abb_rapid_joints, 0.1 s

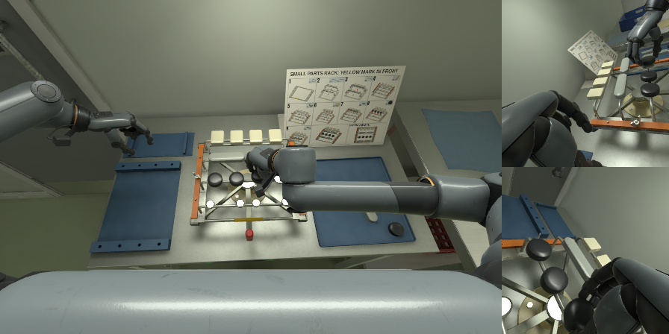R joints 38 54 -79 128 12 -59 64, 427 -25 177, 0 0 -100, 85 53 0, 40, tips 16 16 123, 26 73 125, 6 72 124, -13 42 58. L joints 17 85 -32 104 123 -48 -45, 493 321 231, -12 -23 -97, -64 76 -11, 24, tips 17 -18 124, 26 -74 125, 6 -44 75, -13 -40 66. Torso joints 869. Base. Head 0 60. Camera 117 -1 753, 50 0 -87, 0 -100 0
T_ROB_R: MoveAbsJ [37.9,54.0,-79.3,127.7,12.2,-59.1,64.5], vmax, fine, tool0;
T_ROB_R: g_MoveTo 39.6;
T_ROB_R: Set_thumb [16.5,16.3,123.2];
T_ROB_R: Set_index [25.9,73.2,124.5];
T_ROB_R: Set_middle [5.6,71.5,124.4];
T_ROB_R: Set_ring [-13.4,41.8,58.4];
T_ROB_L: MoveAbsJ [17.4,85.0,-32.3,103.9,123.3,-48.0,-44.8], vmax, fine, tool0;
T_ROB_L: g_MoveTo 24.2;
T_ROB_L: Set_thumb [16.9,-18.5,123.9];
T_ROB_L: Set_index [26.0,-74.5,125.0];
T_ROB_L: Set_middle [5.6,-43.9,74.9];
T_ROB_L: Set_ring [-13.1,-40.0,66.4];
Set_torso [868.6];
Set_base [0.0,0.0,0.0];
Set_head [-0.1,59.9];

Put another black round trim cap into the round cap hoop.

T_ROB_R: MoveAbsJ [37.6,53.3,-79.5,126.9,11.4,-59.2,64.6], vmax, fine, tool0;
T_ROB_R: g_MoveTo 25.0;
T_ROB_R: Set_thumb [17.5,23.3,122.7];
T_ROB_R: Set_index [25.9,69.3,123.9];
T_ROB_R: Set_middle [5.6,69.0,123.7];
T_ROB_R: Set_ring [-13.2,41.1,58.9];
T_ROB_L: MoveAbsJ [17.4,85.0,-32.3,103.8,123.3,-48.0,-44.8], vmax, fine, tool0;
T_ROB_L: Set_thumb [16.5,-17.7,123.7];
T_ROB_L: Set_index [26.0,-74.5,124.9];
T_ROB_L: Set_middle [5.6,-43.9,74.8];
T_ROB_L: Set_ring [-13.3,-40.5,66.5];
Set_base [0.0,-0.1,0.0];
Set_head [0.0,59.9];
